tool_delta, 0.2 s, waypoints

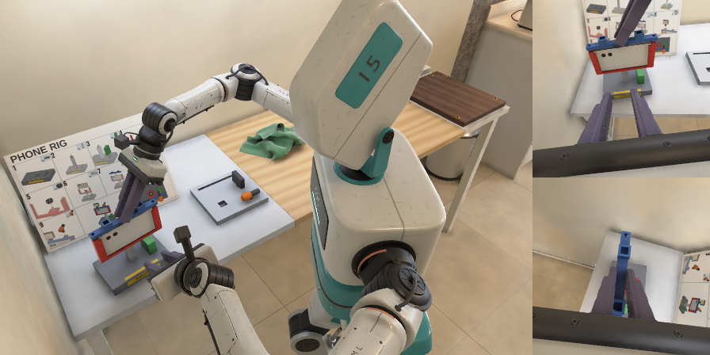R -349 728 724, -41 83 -38, -69 -1 73, 17. L -239 738 589, -57 55 61, 72 -1 69, 33. Base. Camera 954, 0 64 77, 100 0 0

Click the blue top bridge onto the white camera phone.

R496500505500500500483 L500500500500500500500 B500500500
